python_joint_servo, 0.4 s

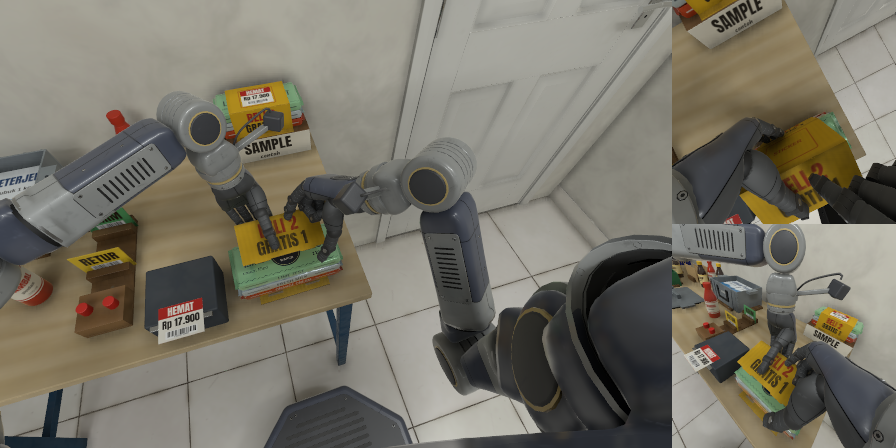R joints 27 18 -30 129 41 -100 17, 381 -62 176, -11 45 -89, 93 35 7, 53, tips 15 1 124, 14 94 126, 6 43 74, -10 40 66, -21 39 60. L joints 17 76 -83 78 86 -89 67, 435 -10 113, -68 -21 -70, -71 0 70, 96, tips 15 14 122, 21 -103 125, 4 -107 124, -13 -108 121, -28 -105 102. Torso joints 584. Base. Head -18 56. Camera 102 -22 613, 53 -17 -83, -31 -95 0
right.servo_j([0.464, 0.312, -0.525, 2.250, 0.719, -1.749, 0.299])
right.gripper.move(0.053)
right.move_thumb(0.015, 0.001, 0.124)
right.move_index(0.014, 0.094, 0.126)
right.move_middle(0.006, 0.043, 0.074)
right.move_ring(-0.010, 0.040, 0.066)
right.move_little(-0.021, 0.039, 0.060)
left.servo_j([0.302, 1.332, -1.445, 1.354, 1.496, -1.550, 1.175])
left.gripper.move(0.096)
left.move_thumb(0.015, 0.014, 0.122)
left.move_index(0.021, -0.103, 0.125)
left.move_middle(0.004, -0.107, 0.124)
left.move_ring(-0.013, -0.108, 0.121)
left.move_little(-0.028, -0.105, 0.102)
torso.move(0.584)
base.move(0.000, 0.000, 0.000)
head.move(-0.313, 0.974)

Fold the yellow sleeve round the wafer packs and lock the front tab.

right.servo_j([0.449, 0.363, -0.528, 2.100, 0.708, -1.625, 0.161])
right.move_thumb(0.016, 0.001, 0.124)
right.move_index(0.015, 0.093, 0.126)
left.servo_j([0.309, 1.329, -1.446, 1.369, 1.489, -1.545, 1.182])
left.move_thumb(0.015, 0.013, 0.123)
left.move_index(0.021, -0.107, 0.124)
left.move_middle(0.003, -0.108, 0.124)
left.move_ring(-0.013, -0.107, 0.121)
left.move_little(-0.028, -0.105, 0.101)
base.move(0.000, 0.000, -0.001)
head.move(-0.312, 0.973)
